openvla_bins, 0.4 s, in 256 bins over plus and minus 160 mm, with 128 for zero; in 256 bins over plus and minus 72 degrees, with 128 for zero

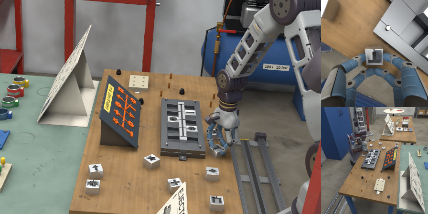R 208 134 1826, -8 88 46, -60 -41 68, 34, tips 19 -25 146, 18 25 146, -18 6 141, -18 -6 141. Base. Camera 967, 8 -88 -46

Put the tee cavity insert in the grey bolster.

129 112 120 128 128 128 38 128 128 128 128 128 128 128 128 128 128 128 128 128 128 128
